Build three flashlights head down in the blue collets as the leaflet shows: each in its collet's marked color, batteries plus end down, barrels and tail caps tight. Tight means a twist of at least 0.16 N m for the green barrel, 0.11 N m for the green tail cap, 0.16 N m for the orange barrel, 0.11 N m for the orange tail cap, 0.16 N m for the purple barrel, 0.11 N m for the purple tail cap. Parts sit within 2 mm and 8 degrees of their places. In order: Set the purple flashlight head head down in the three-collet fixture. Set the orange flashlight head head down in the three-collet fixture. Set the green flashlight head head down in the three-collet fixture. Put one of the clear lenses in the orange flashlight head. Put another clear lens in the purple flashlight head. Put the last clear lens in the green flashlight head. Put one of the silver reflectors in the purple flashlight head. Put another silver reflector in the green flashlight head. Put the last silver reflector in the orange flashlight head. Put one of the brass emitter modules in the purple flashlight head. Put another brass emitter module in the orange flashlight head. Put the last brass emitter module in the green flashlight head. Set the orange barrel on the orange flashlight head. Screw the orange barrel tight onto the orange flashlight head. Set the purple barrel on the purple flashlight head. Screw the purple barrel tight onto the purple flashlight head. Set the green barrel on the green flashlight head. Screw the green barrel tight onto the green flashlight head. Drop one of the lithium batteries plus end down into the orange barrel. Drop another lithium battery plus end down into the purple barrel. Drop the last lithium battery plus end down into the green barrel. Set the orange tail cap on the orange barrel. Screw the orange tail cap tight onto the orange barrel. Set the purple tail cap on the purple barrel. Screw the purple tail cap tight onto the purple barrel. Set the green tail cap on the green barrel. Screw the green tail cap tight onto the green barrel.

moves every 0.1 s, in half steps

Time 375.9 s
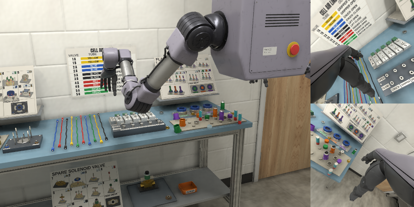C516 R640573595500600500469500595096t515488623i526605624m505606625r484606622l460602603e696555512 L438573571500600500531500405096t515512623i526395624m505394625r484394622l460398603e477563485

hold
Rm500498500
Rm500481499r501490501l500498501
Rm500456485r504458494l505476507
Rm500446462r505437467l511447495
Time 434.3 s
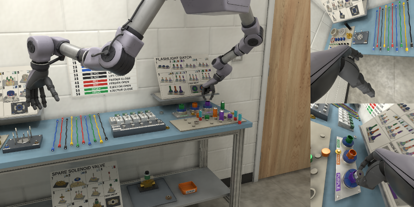C516 R581609654500600500405500531013t514526624i522563625m505544563r488542556l473539552e626508591 L388563487532593481578463449096t515512623i526395624m505394625r484394622l460398603e465518450

hold
R499504499499500499500l500501499
R497506500497500500500
R497508500
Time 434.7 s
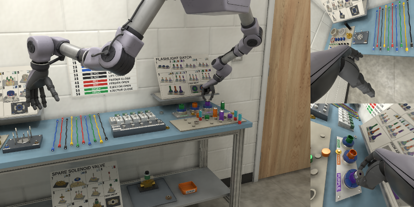C516 R580609654500600499405501531013t514526624i522563625m505545563r488543556l472540551e625509591 L388563487532593481578463449096t515512623i526395624m505394625r484394622l460398603e465518450

R500508500
R501510499
R500510500
hold
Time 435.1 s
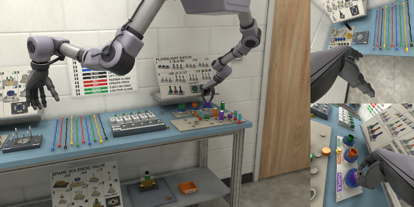C516 R581611654500600499405500531013t514526624i522563625m505545563r488543556l472540551e624510592 L388563487532593481578463449096t515512623i526395624m505394625r484394622l460398603e465518450

R500504500
hold
hold
Rt502507499i499494498
R500500500500498500500t501502500i500498500
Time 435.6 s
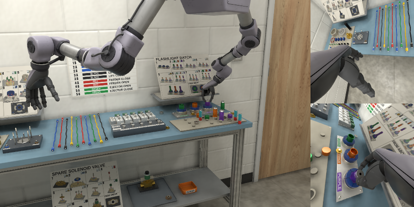C516 R581611654500600499405501531013t515526624i522563625m505545563r488543556l472540551e623510592 L388563487532593481578463449096t515512623i526395624m505394625r484394622l460398603e465518450

Rt500499500i500501500
R500500500500500500500
R500500500500502500500t500499500i500501500
Rt500499500i500501500
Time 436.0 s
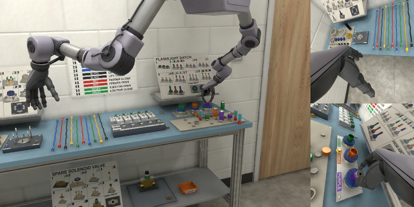C516 R581611654500600499405501531016t514524624i522564625m505545563r488543556l472540551e623510592 L388563487532593481578463449096t515512623i526395624m505394625r484394622l460398603e465518450

Rt500497500i500503500
R500500497t500494500i501509500m500499503r500499503l500499502
R499490493t500491500i501511500m500499507r500498506l501498505
R496480481500496500500t500492500i501510500m500498507r500497507l501498506
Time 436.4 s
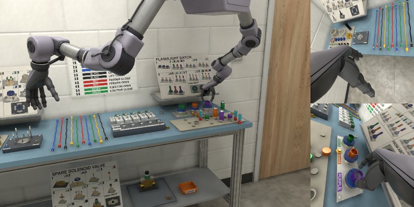C516 R580611654500600499405501531025t514518624i523573626m505543566r488541559l473539553e624510591 L388563487532593481578463449096t515512623i526395624m505394625r484394622l460398603e465518450

R489482450500490500500t501496500m500500506r500499505l500499505
R480492417500486500500m500501505r500500504l500500503
R474500399500482500500l500500502
R470500394500480500500r500500502
